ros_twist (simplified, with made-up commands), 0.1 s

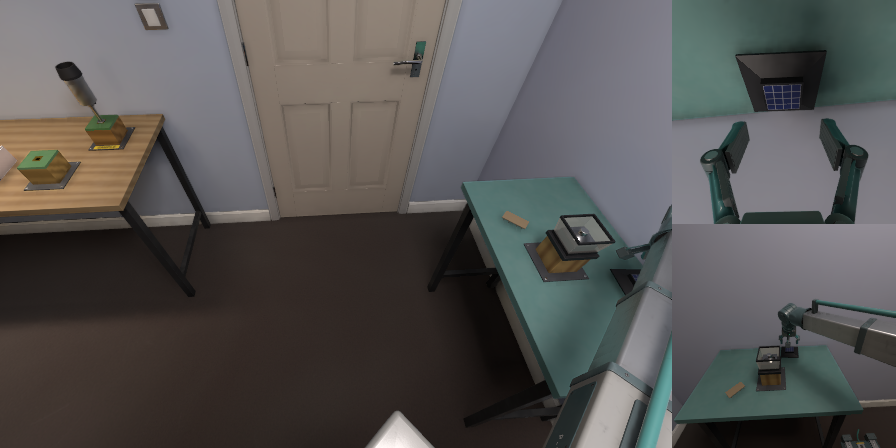R 921 -55 97, 29 -30 -91, 71 70 0, 76. Base. Camera 8 225 834, 43 45 -78, 72 -69 0

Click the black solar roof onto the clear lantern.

twist: {linear: {x: 0.007, y: -0.005, z: -0.053}, angular: {x: 0.00, y: 0.00, z: 0.00}}
gripper: {position: 0.076}
cmd_vel: {linear: {x: 0.000, y: 0.000}, angular: {z: 0.00}}
